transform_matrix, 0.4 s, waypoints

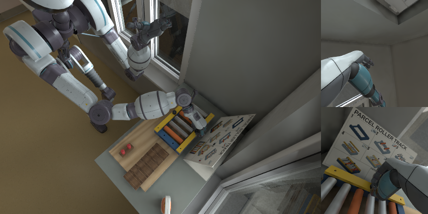R 946 128 892, 11 -2 -99, 97 -22 11, 15, tips 19 40 153, 30 76 154, 5 75 155. L 585 127 1449, 18 -66 73, -78 -55 -30, 119, tips 21 14 152, 30 -130 154, 6 -130 154. Base. Camera 1028 -362 1937, -29 39 -87, 78 62 2
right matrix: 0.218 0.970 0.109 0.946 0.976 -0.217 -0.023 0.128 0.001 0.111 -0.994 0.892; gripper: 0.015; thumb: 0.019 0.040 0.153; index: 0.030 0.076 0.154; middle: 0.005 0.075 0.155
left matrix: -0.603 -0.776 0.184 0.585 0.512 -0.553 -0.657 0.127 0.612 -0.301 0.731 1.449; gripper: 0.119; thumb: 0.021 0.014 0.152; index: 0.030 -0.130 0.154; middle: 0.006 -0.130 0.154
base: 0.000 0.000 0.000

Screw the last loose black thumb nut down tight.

right matrix: 0.225 0.968 0.109 0.947 0.974 -0.224 -0.024 0.127 0.001 0.111 -0.994 0.892; gripper: 0.001; thumb: 0.028 0.060 0.147; index: 0.029 0.064 0.151; middle: 0.006 0.068 0.152
left matrix: -0.602 -0.777 0.185 0.585 0.512 -0.553 -0.658 0.126 0.613 -0.302 0.730 1.449; thumb: 0.021 0.013 0.152
